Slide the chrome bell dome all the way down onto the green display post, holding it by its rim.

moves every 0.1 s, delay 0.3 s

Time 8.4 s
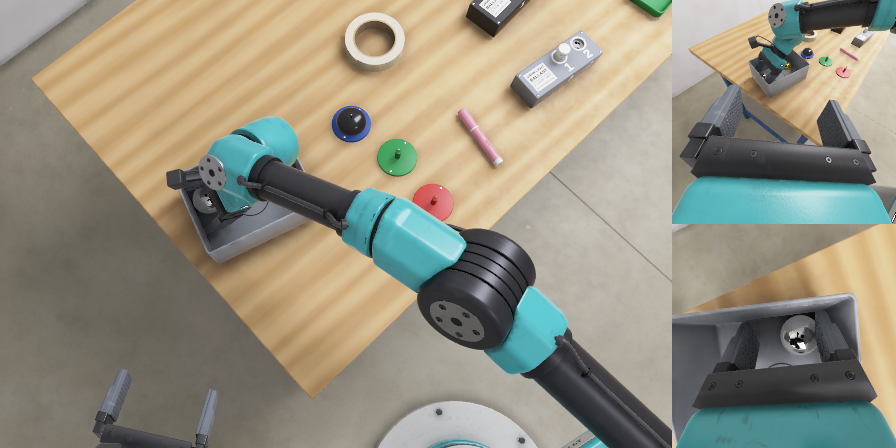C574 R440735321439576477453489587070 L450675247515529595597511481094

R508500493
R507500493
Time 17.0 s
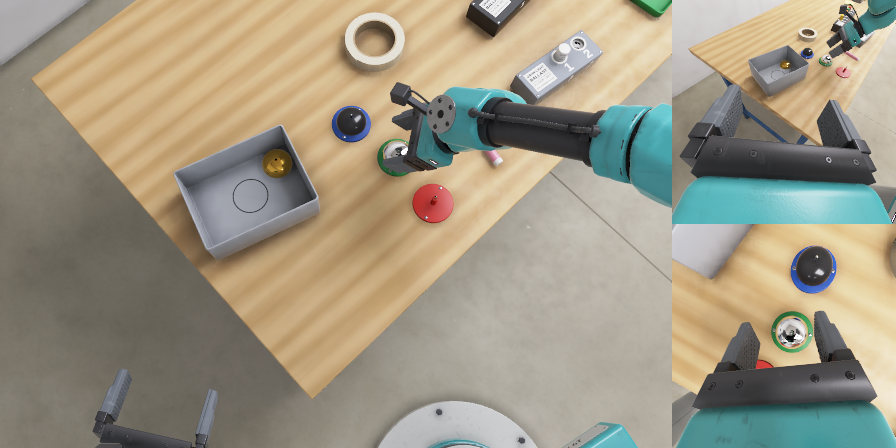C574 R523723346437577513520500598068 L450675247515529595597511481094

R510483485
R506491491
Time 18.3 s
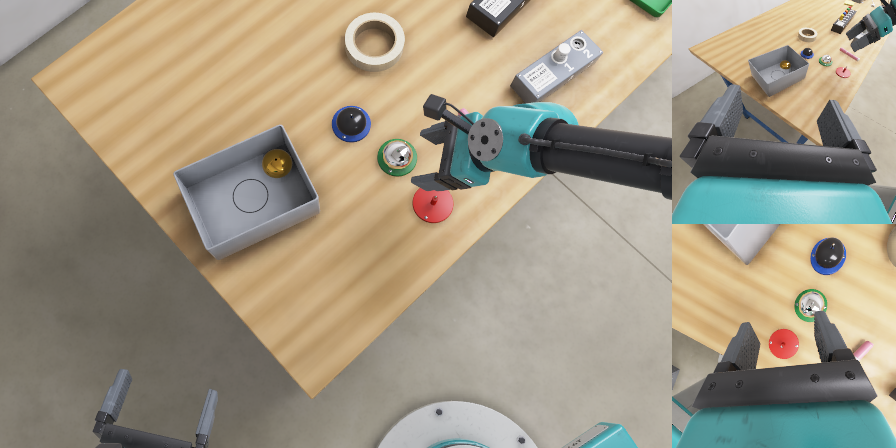C574 R531709333437577513520500598068 L450675247515529595597511481094

done
